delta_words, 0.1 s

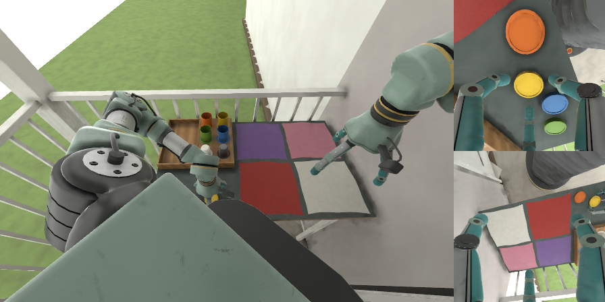R 293 362 240, 0 100 0, -75 0 66, 142, tips 0 -82 147, 71 41 147, -71 41 147. L -66 669 274, 0 100 0, 2 0 -100, 73, tips 0 45 146, 38 -22 146, -39 -22 147. Base. Head 41 53. Camera 703, 0 80 60, 100 0 0

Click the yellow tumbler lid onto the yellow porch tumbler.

R tipaway 0 L down 3 away 1 open 1t500500500i500500500m500500500 B500500500 E499500
